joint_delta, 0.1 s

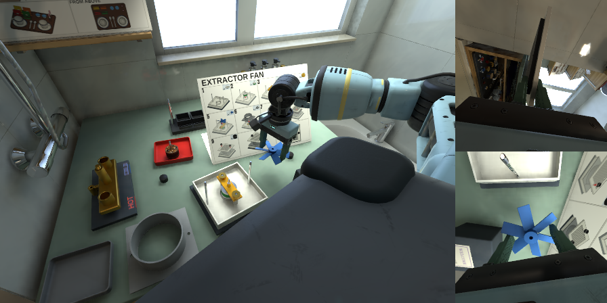R joints 92 81 -92 105 -94 80 111, 384 -477 95, 0 0 -100, 100 6 0, 72. L joints 45 85 -124 109 -115 -79 -110, 211 388 24, 87 -50 0, 0 1 100, 16. Torso joints 508. Base. Head -39 43. Camera 91 -52 558, 57 -46 -69, -63 -78 0

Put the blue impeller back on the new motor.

R541506545519529581497460 L499499500498500497500484 B500500500
